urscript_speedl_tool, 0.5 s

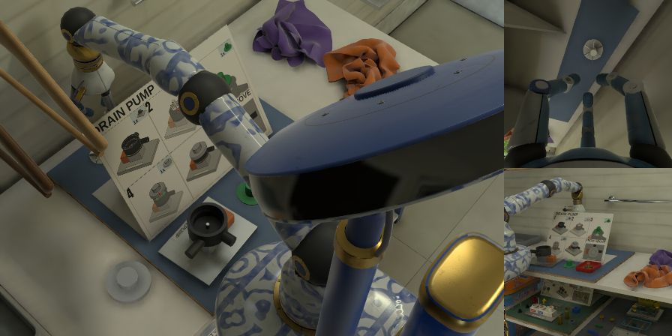R -321 1192 1038, 0 100 2, -71 -1 71, 29, tips 0 -22 146, 19 12 146, -20 12 146. Base. Camera 1355, 1 80 59, 100 -2 0

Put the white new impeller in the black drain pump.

speedl(in_tool([0.047, 0.002, 0.140, 0.01, -0.01, 0.50]), a=5)
rq_move(202)
set_thumb([0.000, 0.000, 0.000])
set_index([0.000, 0.000, 0.000])
set_middle([0.000, 0.000, 0.000])
set_base([0.000, 0.000, 0.000])
